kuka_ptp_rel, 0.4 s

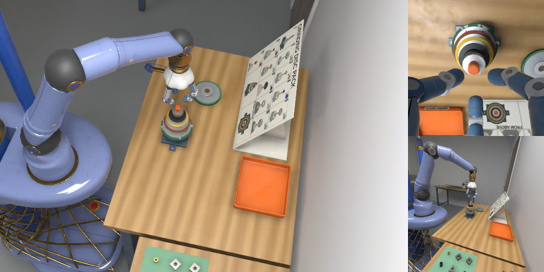R joints 5 17 48 99 -14 69 -13, 407 242 218, 0 0 -100, 50 87 0, 32, tips 0 -24 147, 21 12 147, -21 12 147. Torso joints 527. Base. Camera 559 -595 1402, -3 52 -86, 98 19 8

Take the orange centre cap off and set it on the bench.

PTP_REL {A1 -0.57, A2 2.17, A3 -1.09, A4 2.60, A5 -1.39, A6 -3.61, A7 0.68}
GRIP(31.9)
